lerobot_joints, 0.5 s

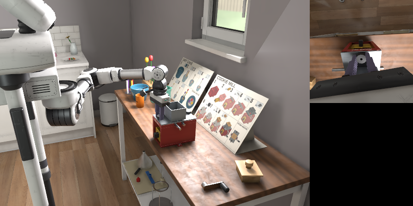R joints -69 93 81 111 84 98 128, 686 108 146, -1 0 -100, -15 99 0, 25. Torso joints 676. Base. Camera 221 -988 716, 34 86 -39, 93 -38 -1
{"j1.pos": -68.9, "j2.pos": 92.6, "j3.pos": 80.8, "j4.pos": 111.0, "j5.pos": 84.1, "j6.pos": 98.0, "j7.pos": 128.5, "grip.pos": 23, "t1.pos": 675.5, "forward.pos": 0.0, "left.pos": 0.0, "turn_left.pos": 0.0}

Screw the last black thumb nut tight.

{"j1.pos": -68.9, "j2.pos": 92.7, "j3.pos": 80.7, "j4.pos": 111.0, "j5.pos": 84.0, "j6.pos": 98.1, "j7.pos": 128.9, "grip.pos": 35, "t1.pos": 675.6, "forward.pos": 0.0, "left.pos": 0.1, "turn_left.pos": 0.0}
